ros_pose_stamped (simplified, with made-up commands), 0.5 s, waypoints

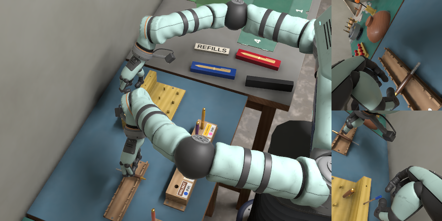R 635 -57 983, 0 0 -100, 61 79 0, 7, tips 15 25 91, 15 54 92, 5 36 62. L 564 171 913, -22 -2 -98, -16 -98 5, 7, tips 15 -25 90, 15 -53 92, 5 -36 63. Base. Camera 319 777 1999, 15 -60 -78, -97 -24 0
right_pose: {position: {x: 0.6351, y: -0.0572, z: 0.9828}, orientation: {x: -0.325, y: -0.946, z: 0.001, w: 0.000}}
right_gripper: {position: 0.0075}
right_thumb: {thumb_x: 0.0148, thumb_y: 0.0249, thumb_z: 0.0906}
right_index: {index_x: 0.0149, index_y: 0.0536, index_z: 0.0917}
right_middle: {middle_x: 0.0053, middle_y: 0.0364, middle_z: 0.0624}
left_pose: {position: {x: 0.5636, y: 0.1708, z: 0.9135}, orientation: {x: 0.990, y: -0.085, z: -0.108, w: 0.018}}
left_gripper: {position: 0.0070}
left_thumb: {thumb_x: 0.0147, thumb_y: -0.0252, thumb_z: 0.0901}
left_index: {index_x: 0.0147, index_y: -0.0532, index_z: 0.0916}
left_middle: {middle_x: 0.0055, middle_y: -0.0365, middle_z: 0.0626}
base: {forward: 0.0000, left: 0.0000, turn_left: 0.000}

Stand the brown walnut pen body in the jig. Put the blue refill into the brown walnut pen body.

right_pose: {position: {x: 0.6350, y: -0.0572, z: 0.9806}, orientation: {x: -0.328, y: -0.945, z: 0.002, w: 0.001}}
right_gripper: {position: 0.0082}
right_thumb: {thumb_x: 0.0141, thumb_y: 0.0244, thumb_z: 0.0894}
right_index: {index_x: 0.0149, index_y: 0.0541, index_z: 0.0919}
right_middle: {middle_x: 0.0053, middle_y: 0.0365, middle_z: 0.0622}
left_pose: {position: {x: 0.5668, y: 0.1711, z: 0.8966}, orientation: {x: 0.991, y: -0.074, z: -0.110, w: 0.017}}
left_gripper: {position: 0.0062}
left_thumb: {thumb_x: 0.0148, thumb_y: -0.0265, thumb_z: 0.0903}
left_index: {index_x: 0.0149, index_y: -0.0529, index_z: 0.0915}
left_middle: {middle_x: 0.0054, middle_y: -0.0367, middle_z: 0.0622}
base: {forward: 0.0000, left: 0.0001, turn_left: 0.000}
